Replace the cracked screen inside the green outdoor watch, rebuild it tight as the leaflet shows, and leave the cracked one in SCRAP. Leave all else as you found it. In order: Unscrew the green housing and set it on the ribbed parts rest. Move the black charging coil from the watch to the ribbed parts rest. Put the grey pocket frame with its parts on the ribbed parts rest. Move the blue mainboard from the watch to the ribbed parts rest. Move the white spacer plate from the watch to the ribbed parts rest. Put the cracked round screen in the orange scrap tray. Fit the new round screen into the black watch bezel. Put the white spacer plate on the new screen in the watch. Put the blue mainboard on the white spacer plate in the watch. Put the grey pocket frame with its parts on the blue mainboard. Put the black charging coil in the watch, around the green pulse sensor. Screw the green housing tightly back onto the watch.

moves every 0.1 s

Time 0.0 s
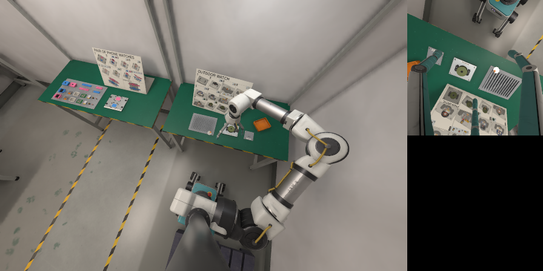C570 R538709338500600500407500536175t500404700i583548700m417548700e597611276

R499499499
R500502502500502500500t500506500i495497500m505497500
R503508505500504500500t500512500i490494500m510494500
R508518513500506500500t500512500i490494500m510494500
R515530521500508500500t500511500i491495500m509495500
R520541529500508500500t500511500i490495500m510495500
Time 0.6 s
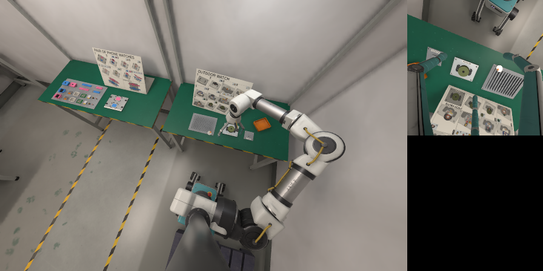C570 R541714341500600500409500541152t500418700i572541700m428541700e598614278

R524550533500508499500t500511500i490495500m510495500
R524553533501508499500t500511500i491495500m509495500
R521552530501508499500t500511500i491494500m509494500
R516544522501507500500t500511500i491494500m509494500
R509534513t500511500i490494500m509494500
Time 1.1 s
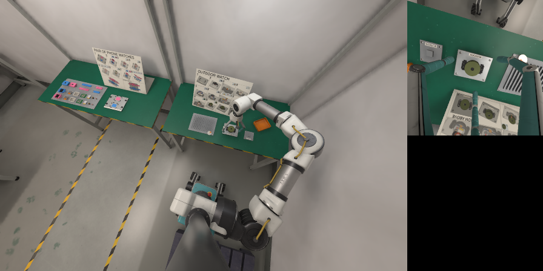C570 R550735354500600499414500551116t500436700i556532700m444532700e596629285

R504521505t500511500i490494500m510494500
R500510502t500511500i490494500m510495500
R499503500t500511500i490494500m510495500
Rt500512500i490494500m510494500
Rt500510500i490495500m510494500
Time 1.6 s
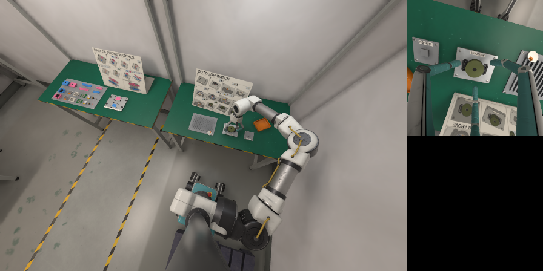C570 R551741356500600500415500553081t500454700i541523700m459524700e596632287

Rt500507499i491495499m509495499
Rt500522495i472484493m527484493
Rt500503499i496498499m504498499
R498498499t500495501i506503501m495503501
R498497499
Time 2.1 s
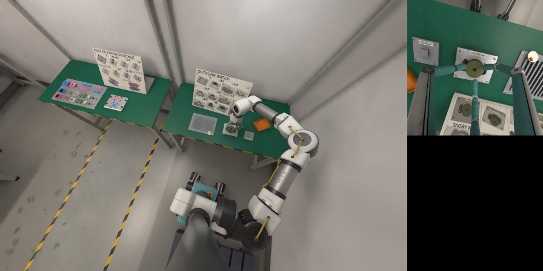C570 R551741355500600500415500553053t500465698i527516698m472516698e596632287

hold
hold
hold
R499500499
R499504499
R500509499
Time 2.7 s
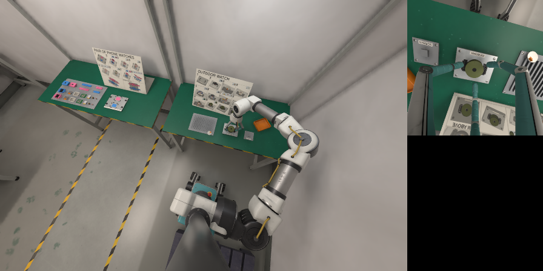C570 R551742355500600500415500553065t500461699i534519699m466519699e596632287

R500513499
R500513500
R499509500
hold
hold
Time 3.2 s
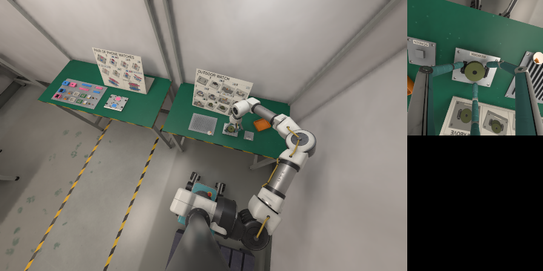C570 R551746355500600500415500553065t500461699i534519699m466519699e596635287

Rt500502500i498499500m502499500
Rt500505500i496498500m504498500
hold
Rt500505500i496498500m504498500
Rt500505500i496498500m504498500
Rt500505500i496498500m504498500
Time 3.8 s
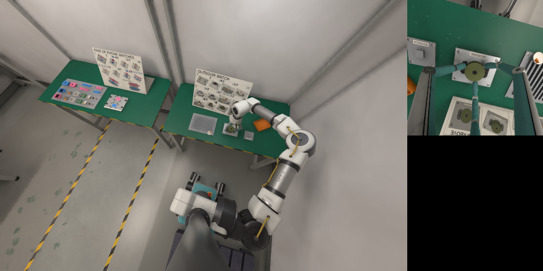C570 R551746355500600500415500553052t500468699i528516699m472516699e596635287

Rt500505500i496498500m504498500
Rt500499500i496498500m504498500
Ri501500500m499500500
Rt500513497i486492496m514491496
Rt500526492i470483489m529483489
Rt500535488i459476482m541476482
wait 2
R498498499500492499500
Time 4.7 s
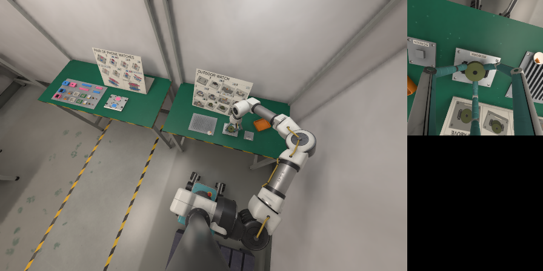C570 R551746355500600500415500553045t500471698i524515699m476515699e596635287

R498498499500484499500
R498498499500475499500
R499498500500468500500i463473483m542479483
R499498500500455500500i467471483m544483482e503506499
R499498501500443500500
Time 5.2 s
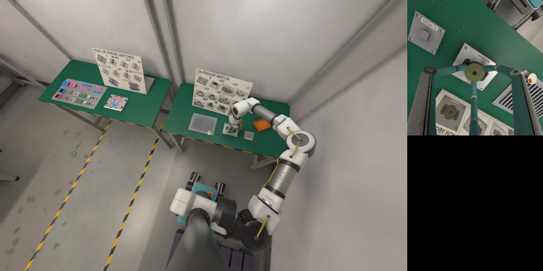C570 R551746355500600500401500513045t500471698i522517699m473513699e596636287

R499498501500434500500i467470483m545484482
R499498500500430500500
R499498499500429500500i462474483m540479483
R499498498500430500500i460476482m538477483
R499498498501430500500e505509498
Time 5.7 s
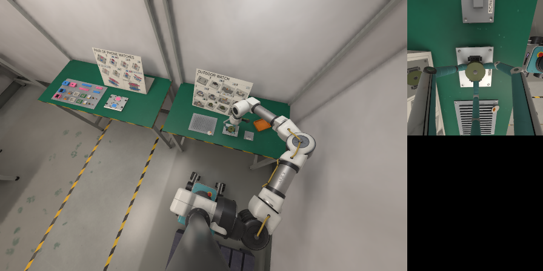C570 R551746355500600500435499424045t500471698i526514699m477516699e598640287

R499498499501430500500
R499498499501429500500
R499498499500430500500m538476483
R499498499500430500500
R499498499501430500500e503507499
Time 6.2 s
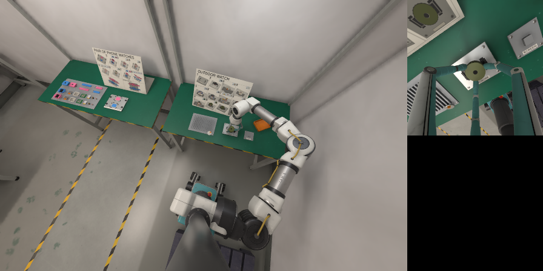C570 R551746355500600499529500404045t500471698i526514699m477516699e600644286

R499498499501430500500
R499498500501430500500
R499498500500430500500t500532490i459476482m538476483
R499498500500429500500
R499498500500429500500e501507500
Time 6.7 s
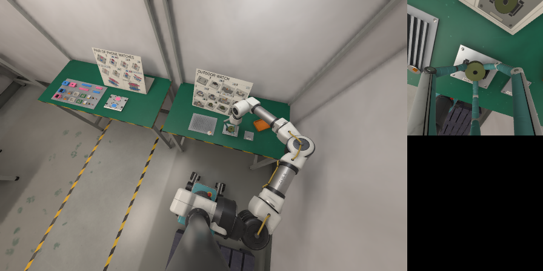C570 R551746355500600500596500473044t500471698i525515699m476515699e601646286

R499498500500429500500
R498498500500430501500
R498498500500430501500
R498498500500430500500e501505499
R498498500500430500500
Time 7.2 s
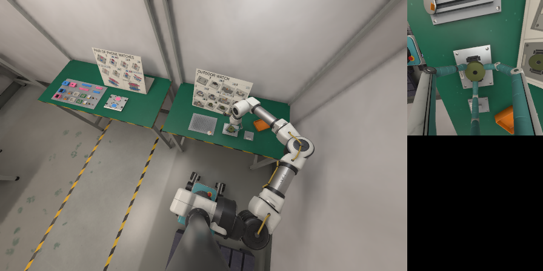C570 R551746355500600500575500566044t500471698i525515699m476515699e601649285

R498498499500430500500
R498498499500430500500
R498498499500430500500
R498498499500433500500t500524493i469480488m530482488e500505501
R498498499499452500500t500508498i489493497m511494497
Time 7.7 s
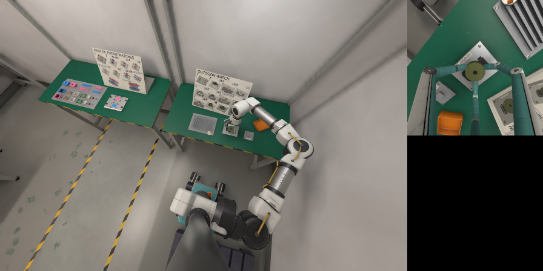C570 R551746355500600500487500599045t500471698i525515699m476515699e602650285

R498498499499473500500t500499500i501500500m499500500
Rt500499500i501501500m499501500
R499498499500497500500t500499500i502501500m500501500
Rt500498500i502501500m500501500
Rt500496500i504501500m498502500
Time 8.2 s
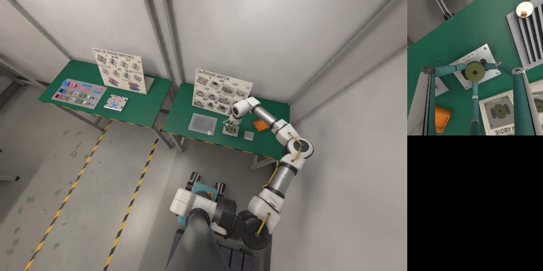C570 R551745355500600500472500596051t500468699i527517699m472516699e602650285

Ri503501500m498502500
Rt500499500
Rt500499500i501500500m498501500
R499499500500504500500i501500500
R499499500500522500500t500499500i502500500m498500500
R499499499500543500500t500499501
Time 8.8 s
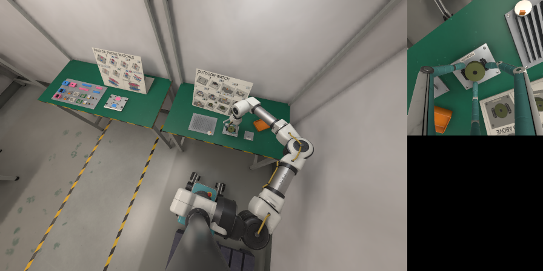C570 R551745355500600500478500598058t500465699i530518699m469518699e602650285

R499499499500559500500
R499499499500566499500e498496501
R499499500500568499500
R499499500500569500500
R498499499500569500500
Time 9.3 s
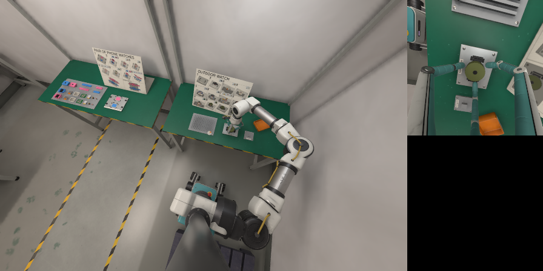C570 R552746356500600500563500578059t500464700i531518699m469518699e601649286

R499499499500569500500e499497501
R499498499500569500500
R499498499500569500500
R499498500500569500500e498494501
R499499499500568500500
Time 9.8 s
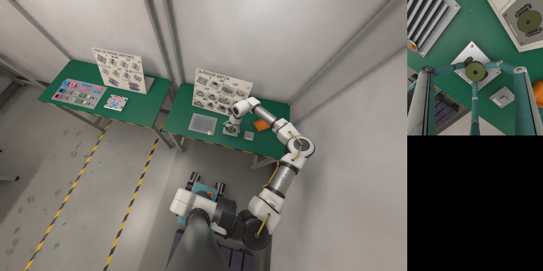C570 R551745355499600500600501490059t500464700i531518699m469518699e601647285

R498499500500568499500
R498499499500569499500
R499499499500569500500
R499499499500569500500
R499499499500569500500e498495501
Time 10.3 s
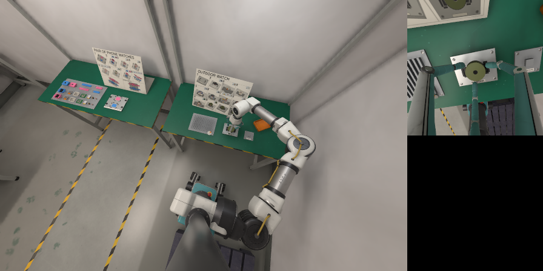C570 R551745355499600500547500412059t500464700i531518699m469518699e600644286

R499499500500569500500
R499499500500569499500
R499498500500569500500
R499498499500569500500e496492502
R499499499500565500500
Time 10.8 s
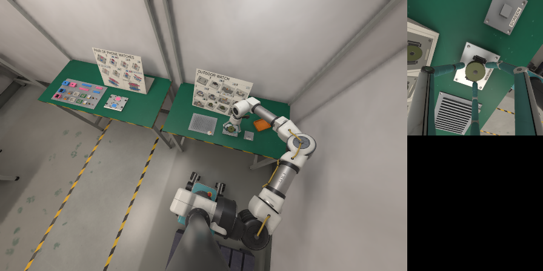C570 R551745355500600500453500412059t500464700i531518699m469518699e599641286

R499499499500547500500
hold
hold
Rt500503500i498499500m502499500
Rt500505500i496498500m504498500
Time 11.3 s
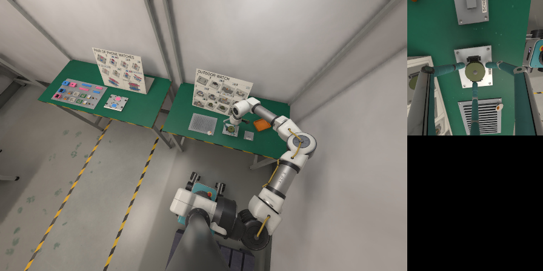C570 R551745355500600500421500438059t500464700i531518699m469518699e598639286

Rt500505500
Rt500505500i496498500m504498500
Rt500505500i496498500m504498500
Rt500501500
Rt500506499i494496499m506497499
Rt500519494i478487493m521488493
Rt500531490i464479486m536479486
Rt500534487i459476482m540477482
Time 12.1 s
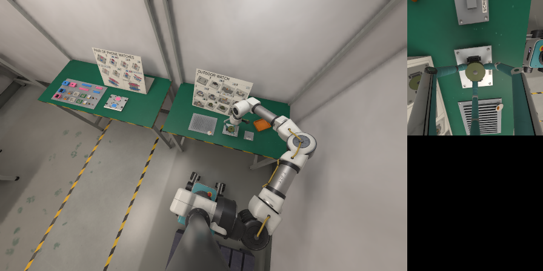C570 R551745355500600500422500438045t500472699i525516699m475515699e598639286

Rt500533488
hold
Rt500532489i461475482
Ri461474482
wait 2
R498498499500493499500
R498498499500483499500
R498498499500465499500
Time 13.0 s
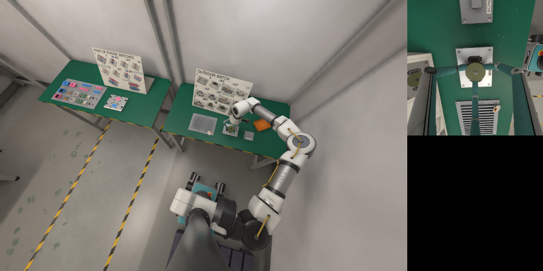C570 R551746355500600500428500430045t500472698i525516699m476514699e598640286

R498498499500450500500
R498498499500439500500
R499498499500435500500
R499498498500433500500e503508499
R499498499501433500500
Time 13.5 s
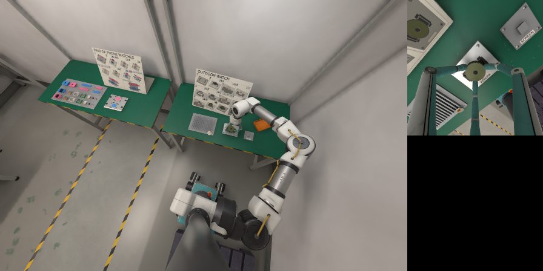C570 R551746355500600500507500400045t500472698i525516699m476514699e599643286

R499498499501433500500
R499498499501433500500
R499498499500433500500
R499498499500433500500i461473482e502506499
R499498499500434500500
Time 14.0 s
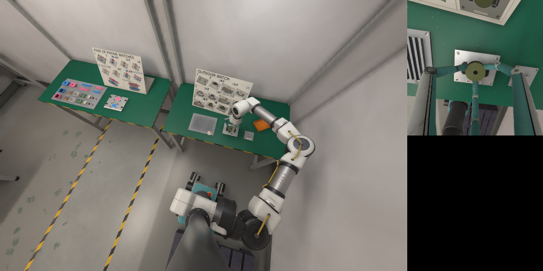C570 R551745355500600500585500448045t500472698i525516699m476515699e600646286

R499498499500434500500
R499498500500433500500
R499498500500433500500
R499498500500433501500e502504498
R499498500500433501500
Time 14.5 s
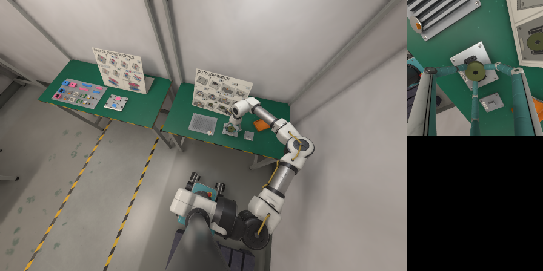C570 R551746355500600499592500539045t500472698i525516699m476515699e601648286

R499497500500433500500
R499498500500434500500
R498498500500434500500
R498498500500434500500
R498497500500433501500
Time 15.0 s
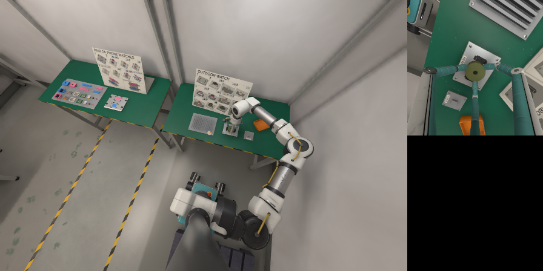C570 R551746355500600500522500598045t500472698i525516699m475514699e601650285

R498497500500436500500t500532490i462472482m540478483
R498497500500454500500e500502500
R498498499500475500500
R498496499
R498493499m538476483
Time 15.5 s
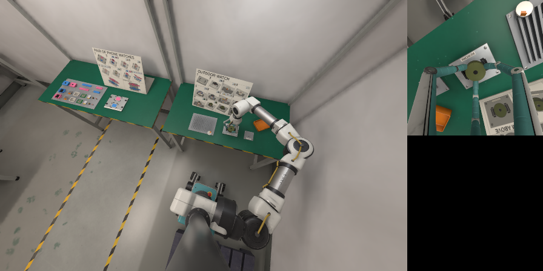C570 R551745356500600500472500596045t500472698i527515699m477516699e602650285

R498488499
R499485499
R499487499i460474482
hold
hold
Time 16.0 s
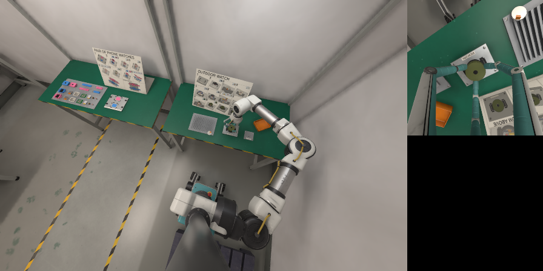C570 R551741355500600500472500596045t500472698i527515699m477515699e602648285

R499498500t500531490i460475482m537475483
hold
hold
R494495501500515500500
R489492504500530500500
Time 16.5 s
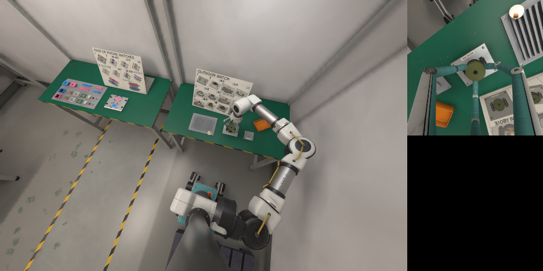C570 R551740356500600500480500598045t500472698i526515699m476515699e602648285

R476490510500542500500
R463491516500545500500
R449494521500546500500e458497528
R441496525500547500500i460474481
R437498527500547499500
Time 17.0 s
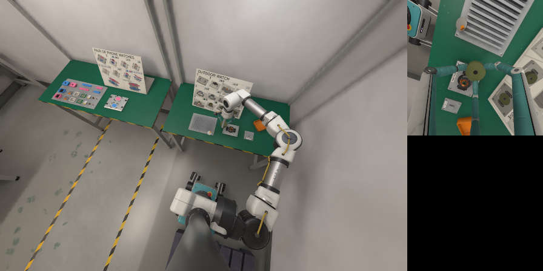C570 R534738364500600499543501590044t500472698i526515699m476515699e589646294

R436498528501547500500
R435499527501547500500
R436500527501547500500
R440505525501547500500
R446510523501547500500
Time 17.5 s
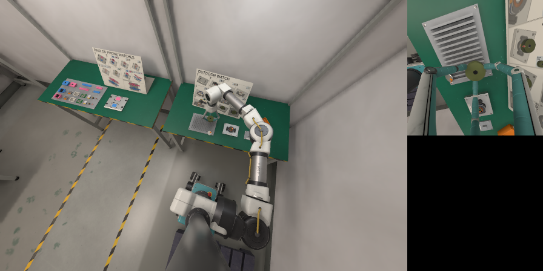C570 R509739375500600499590501543044t500472698i526515699m476515699e564649304

R460517516501544500500
R475521510501539500500
R488520504501527500500
R496515501t500524493i469480487m529480488
R498509500t500508498i489493497m510493497
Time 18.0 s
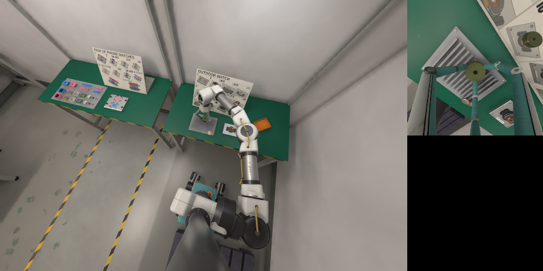C570 R501746379500600500600500502045t500472698i526515699m476514699e551656306

Rt500499500i501500500m500501500
R500500499t500499500i501501500m499501500
Rt500499500i501501500m499501500
Rt500499500i501501500m498501500
Rt500496500i503502500m495502500
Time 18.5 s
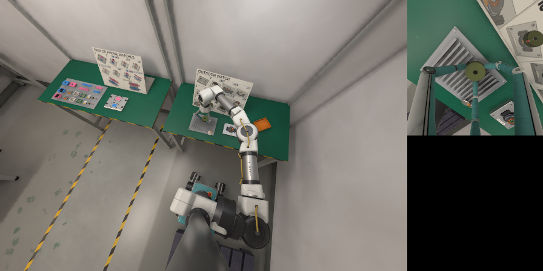C570 R501747379500600500600500501051t500469699i529517699m473516699e551657306

Rt500495500i504502500
Ri502501500
Rt500498501
Rm499500501
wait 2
R499493499
R500486499500503500500
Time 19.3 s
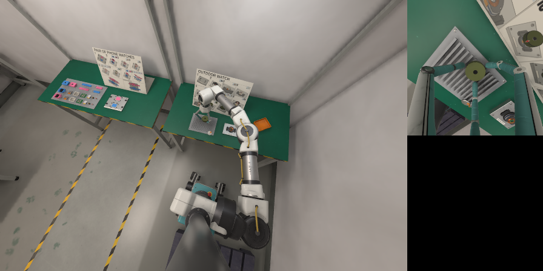C570 R501746379500600500600500501060t500464700i531518699m469518700e551656306

R505479497500515500500
R513477493500529500500t500503500i498499501m503499500
R528481486500541500500t500505500i493496501m505497500
R543486479500547500500t500505500i496498500e550479491
R556493474499550500500t500505500i495497500m505497500e560480485
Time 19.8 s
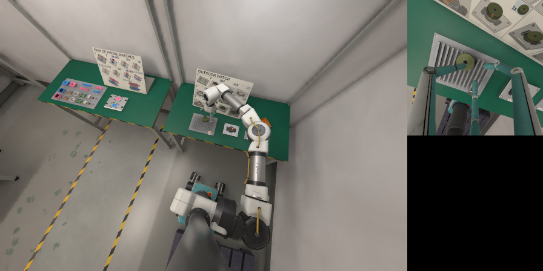C570 R511739374500600501590501456049t500469700i526515700m473515700e562649304

R562496471499551500500t500505500i497498500m504498500
R564498470499551500500t500508498i489493497m511494497
R564499469499551500500t500502500i498499500m502499500
R563499469500552500500
R561501470499552500500
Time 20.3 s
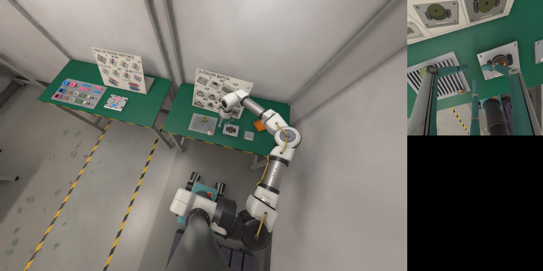C570 R537738362500600501537501407039t500473699i522513699m478513700e587641294

R554503474499552500500
R543507479499550500500
R527509486499541500500e517499488
R513510493500529500500
R504507497500517499500
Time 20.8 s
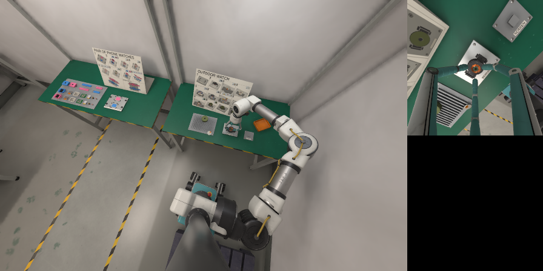C570 R551742356499600500479500402040t500473700i522513700m478513700e599639286

hold
hold
hold
hold
R499502499
R499505499
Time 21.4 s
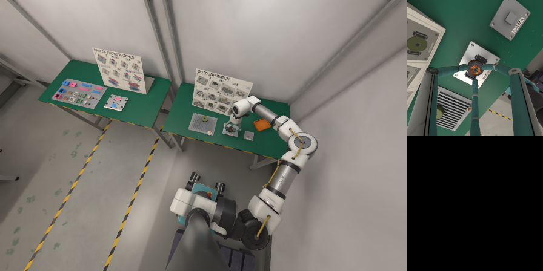C570 R551743356500600501474501403040t500473700i522513700m478513700e599639286

R499507499
R499506499
hold
R499501499
hold
Rt500505500
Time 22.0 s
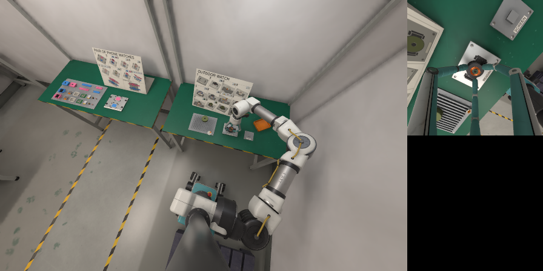C570 R551745355500600500475501403040t500473700i523513700m477513700e599641286

hold
Rt500501499i498499499m502499499
Rt500504499i492495498m508495498
Rt500506498i490494497m510494497
Ri491495498
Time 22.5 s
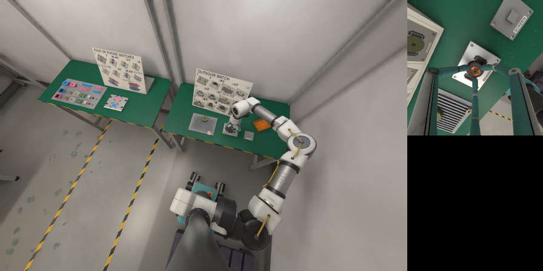C570 R551745355500600501475501403031t500478699i519511698m481511698e599641286

Rt500505499
Ri493496499
Rm507496498
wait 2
R499500500
R499499500
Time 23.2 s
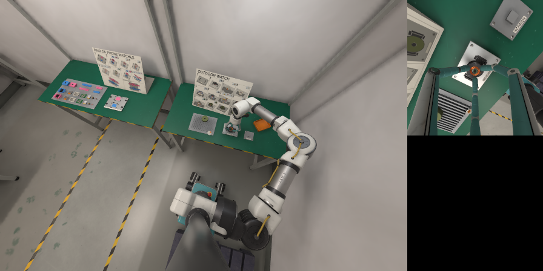C570 R551745356500600500475500403030t500478699i519511699m481511698e599640286

hold
R499498500
R499497500
R499496499
R499493499
R499491499
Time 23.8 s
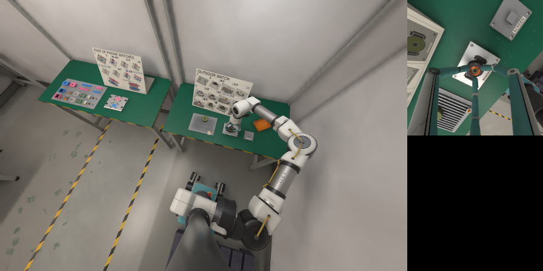C570 R551744355500600500475501403030t500478699i519511699m481511698e599640286

R499492499
hold
hold
hold
R495495500
R488492501
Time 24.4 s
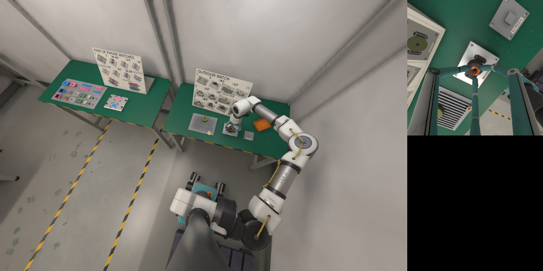C570 R551742355500600500474500403030t500478699i519511699m481511698e599639286

R474490503
R459491505
R445494507
R436496507
R432499507e454504526
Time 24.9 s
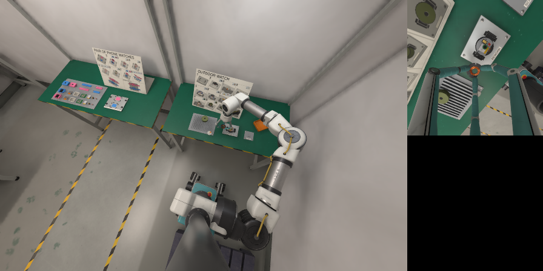C570 R532739358500600500475500403030t500478699i519511699m481511698e589638292

R430499508e451503524
R430499508
R430499508
R430499508
R430500508
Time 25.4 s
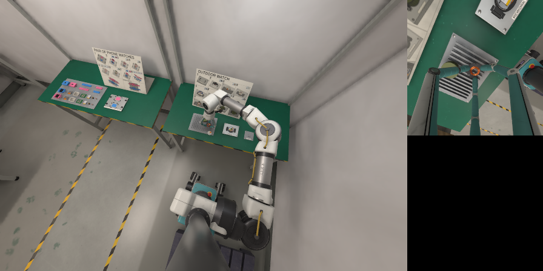C570 R504739362500600500474500403030t500478699i519511699m481511698e568640302

R434504507
R441509506
R456516505
R472520503
R487520501
